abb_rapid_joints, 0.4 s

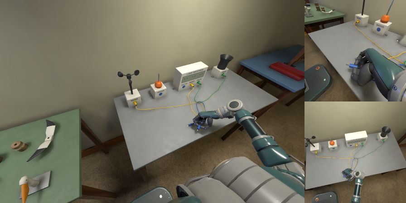R joints -25 51 30 84 102 -83 -44, 317 -430 36, -24 47 -85, 89 45 -1, 1, tips 17 35 106, 19 57 108, 6 44 64, -10 41 57, -21 40 52. Torso joints 727. Base. Head -24 48. Camera 123 -38 647, 61 -27 -74, -41 -91 0
MoveAbsJ [-24.7,51.0,29.5,83.8,102.3,-83.3,-43.6], vmax, fine, tool0;
g_MoveTo 0.8;
Set_thumb [17.4,34.6,106.1];
Set_index [19.3,56.7,108.0];
Set_middle [6.2,44.0,63.7];
Set_ring [-9.6,40.8,57.5];
Set_little [-21.2,39.7,52.2];
Set_torso [727.2];
Set_base [0.0,0.0,0.0];
Set_head [-24.0,47.9];

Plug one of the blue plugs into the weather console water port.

MoveAbsJ [-24.3,50.8,29.1,83.4,102.2,-83.2,-43.9], vmax, fine, tool0;
g_MoveTo 0.0;
Set_thumb [18.4,43.1,102.2];
Set_index [20.2,47.8,103.3];
Set_middle [6.2,45.4,62.3];
Set_ring [-10.2,42.5,55.9];
Set_little [-21.3,40.9,51.0];
